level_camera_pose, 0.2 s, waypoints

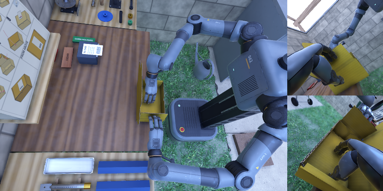R 177 858 368, -2 100 -1, 0 -1 -100, 80, tips 17 -2 124, 28 95 124, 6 95 124, -17 95 121. L 183 780 166, -3 67 74, -1 74 -67, 61, tips 17 -8 124, 27 -85 125, 6 -86 125, -16 -86 121. Base. Camera 1636, 15 91 38, 99 -16 0
R544714342498600499500499400080t500500500i500500500m500500500r500500500 L546695291497567574499574433061t500500500i500500500m500500500r500500500 B500500500

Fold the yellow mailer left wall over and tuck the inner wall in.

R544718343499600498500498400066t498506501m500500501 L545696298495564577500577436062i500499500
